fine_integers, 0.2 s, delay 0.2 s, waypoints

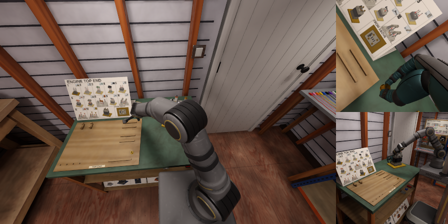R 495 311 141, 1 0 -100, 96 29 1, 3, tips 13 29 104, 14 49 106, 5 38 52. Base. Camera 17 155 746, 65 -4 -76, -6 -100 0
49451,31071,14074,18722,25206,106,259,1344,2868,10426,1396,4947,10558,533,3827,5228,0,0,0

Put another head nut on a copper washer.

53744,19776,20074,20516,23711,49,0,1478,3862,10123,1514,3996,10248,533,3828,5216,0,9,0
